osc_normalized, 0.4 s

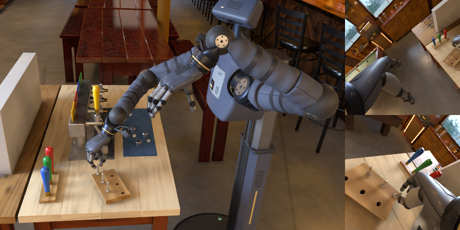R 606 34 71, 0 0 -100, 90 43 0, 4, tips 15 33 123, 16 61 124, 6 43 73, -10 40 65, -21 39 59. L 403 440 528, 0 0 -100, -100 0 0, 96, tips 15 12 123, 21 -106 124, 4 -106 125, -13 -107 122, -28 -104 102. Base. Camera 609 1285 969, -21 -86 -47, -98 20 6

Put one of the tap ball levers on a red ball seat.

[0.000, -0.002, -0.039, 0.000, 0.000, 0.000, 0.94, -0.005, -0.046, 0.017, -0.007, 0.050, 0.016, 0.001, 0.003, 0.022, 0.000, -0.001, 0.026, 0.001, -0.007, 0.020, 0.000, 0.000, 0.000, 0.000, 0.000, 0.000, -1.00, 0.000, 0.000, 0.000, 0.000, 0.000, 0.000, 0.000, 0.000, 0.000, 0.000, 0.000, 0.000, 0.000, 0.000, 0.000, 0.000, 0.000, 0.000]
